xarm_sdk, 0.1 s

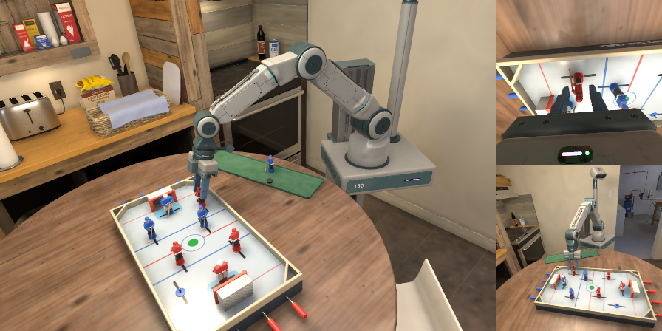R 265 -628 1057, 13 -23 -96, 87 50 0, 38. Base. Camera 1148 -494 1677, -85 3 -52, 8 99 -8
arm.set_servo_cartesian([265.4, -628.5, 1057.0, 179.8, 15.4, 119.9])
arm.set_gripper_position(292)
base.move(0.0, 0.0, 0.0)

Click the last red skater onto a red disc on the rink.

arm.set_servo_cartesian([264.8, -628.7, 1059.9, 179.8, 15.4, 119.8])
arm.set_gripper_position(320)
